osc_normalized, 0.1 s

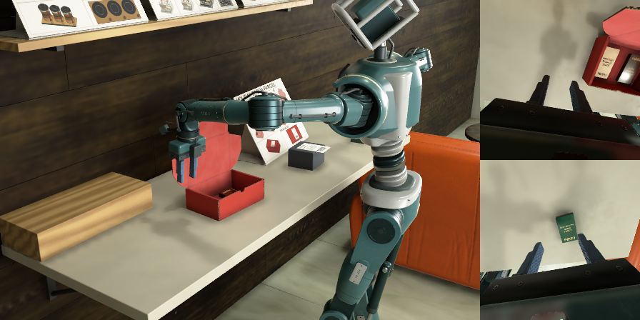R 231 -669 119, 1 0 -100, -13 -99 -1, 67. L 511 383 183, 9 -3 -100, -29 -96 0, 40. Base. Camera -312 1803 830, 39 -86 -34, -91 -41 -1

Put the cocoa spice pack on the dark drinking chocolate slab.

[-0.010, -0.043, -0.101, 0.000, 0.000, 0.000, -0.23, 0.000, 0.000, 0.000, 0.000, 0.000, 0.000, 0.26, 0.000, 0.000, 0.000]
